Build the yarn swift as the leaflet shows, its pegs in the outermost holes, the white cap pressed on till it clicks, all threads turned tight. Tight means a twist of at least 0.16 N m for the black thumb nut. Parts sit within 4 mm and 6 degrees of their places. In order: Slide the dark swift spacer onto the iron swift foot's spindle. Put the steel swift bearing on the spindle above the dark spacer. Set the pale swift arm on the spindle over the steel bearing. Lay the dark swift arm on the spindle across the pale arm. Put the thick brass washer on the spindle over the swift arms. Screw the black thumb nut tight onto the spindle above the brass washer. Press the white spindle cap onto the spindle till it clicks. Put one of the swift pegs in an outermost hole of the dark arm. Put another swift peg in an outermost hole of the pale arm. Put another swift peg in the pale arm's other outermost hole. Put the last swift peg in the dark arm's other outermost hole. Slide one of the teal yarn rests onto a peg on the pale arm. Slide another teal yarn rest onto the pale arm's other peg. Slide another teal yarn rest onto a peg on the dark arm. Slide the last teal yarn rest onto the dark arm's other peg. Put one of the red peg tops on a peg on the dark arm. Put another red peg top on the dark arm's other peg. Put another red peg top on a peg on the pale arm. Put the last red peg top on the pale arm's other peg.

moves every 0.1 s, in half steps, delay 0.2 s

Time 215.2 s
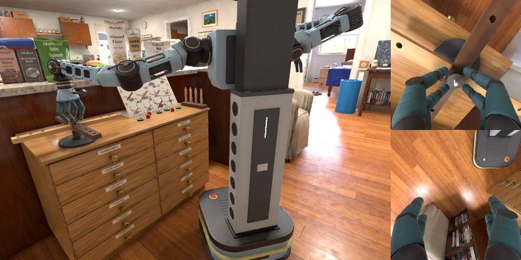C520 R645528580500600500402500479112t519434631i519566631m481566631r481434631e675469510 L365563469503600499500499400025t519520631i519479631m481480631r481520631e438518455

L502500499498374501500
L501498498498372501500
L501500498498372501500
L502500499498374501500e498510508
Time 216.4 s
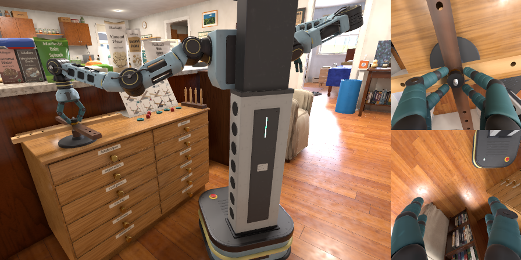C520 R645528580500600500402500479112t519434631i519566631m481566631r481434631e675469510 L366563469502600501568498574025t519520631i519479631m481480631r481520631e438526462

L500498500498436499500
L500498500500474500500
L502498499500494500500
hold
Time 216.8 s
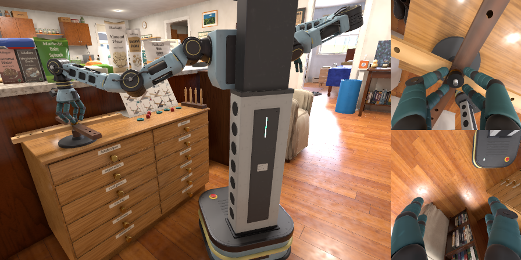C520 R645528580500600500402500479112t519434631i519566631m481566631r481434631e675469510 L365563469502600500526499597025t519520631i519479631m481480631r481520631e438527464

hold
Lt500495500i500504500m500504500r500496500
hold
L500500500t500495500m500504500r500496500
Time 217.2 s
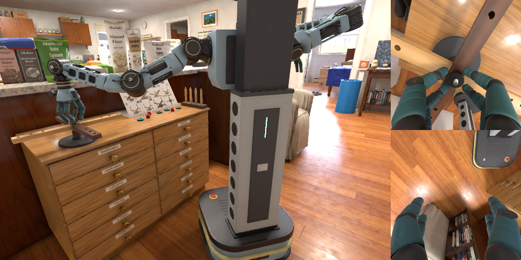C520 R645528580500600500402500479112t519434631i519566631m481566631r481434631e675469510 L365563469502600500526499597023t519519631i519480631m481480631r481519631e438527464

Lt500495500i500504500m500504500r500496500
Lt500495500m500504500r500496500
Lt500495500i500504500m500504500r500496500
Lt500501500i500504500m500504500r500496500
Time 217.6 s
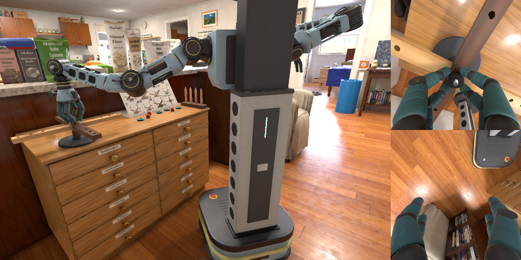C520 R645528580500600500402500479112t519434631i519566631m481566631r481434631e675469510 L365563469502600500526499597012t519513631i519485631m481485631r481514631e438527464

Lm500499500r500496500
Li500501500m500499500r500496500
Lt500497499i500502499m500503499r500498499
Lt500491497i500510496m500512496r500490496
Lt500487495i500517492m500519492r500483491
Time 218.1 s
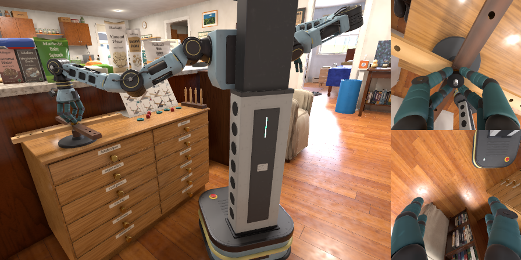C520 R645528580500600500402500479112t519434631i519566631m481566631r481434631e675469510 L365563469502600500526499597010t519513631i519487631m481486631r481511631e438527464

L502498499500518500500t500488495i500518492m500519491r500482491
L502498499502554501500
L502498499502588501500
L502498499502608501500t499491496i500514493m500514493r500486493
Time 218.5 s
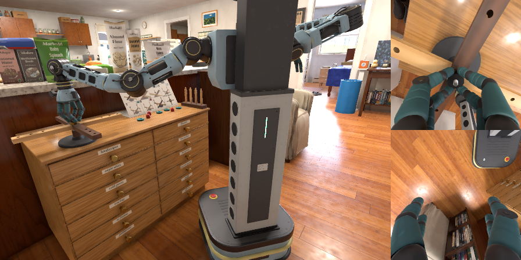C520 R645528580500600500402500479112t519434631i519566631m481566631r481434631e675469510 L365563469502600500538499593004t519510630i519489630m481490630r481508630e438527463

L501496498502614501500t499490495i500516492m500516492r500484492
L500496500502614501500t499488495i500519491m500518491r500482491
L502498501504612501500t500488494i500519490m500519490r500481490
L502498501504612501500e501486480
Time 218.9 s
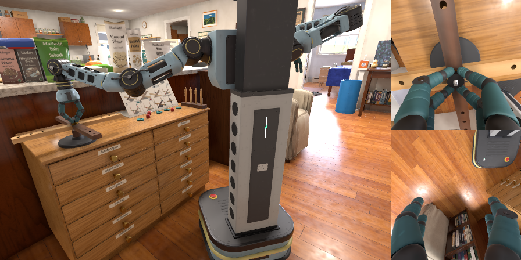C520 R645528580500600500402500479112t519434631i519566631m481566631r481434631e675469510 L365563469502600500588498548004t519510630i519490630m481490630r481508630e438525461

L502496501504614501500
L502496501502614501500
L502496501502614501500
L502496501502614501500
